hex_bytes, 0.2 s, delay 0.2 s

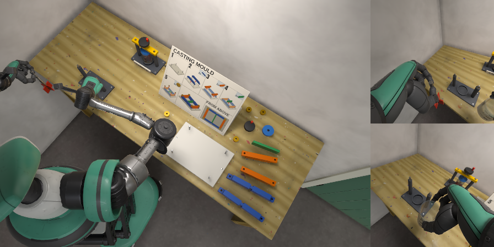R -445 1065 529, -38 92 10, 27 0 96, 34, tips 15 12 125, 15 77 125, 6 45 63, -10 43 56, -22 42 51. L -628 952 544, 40 89 21, 36 5 -93, 0, tips 18 -35 106, 19 -55 108, 6 -45 63, -10 -42 56, -22 -42 51. Base. Camera 1282, 0 95 33, 100 0 0

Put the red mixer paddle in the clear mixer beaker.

8C788C8BC8477FF760CDB800800800800800800800800800800800800800800800800800800800800800FFF800800800800800800800800800800800800800800800800800800
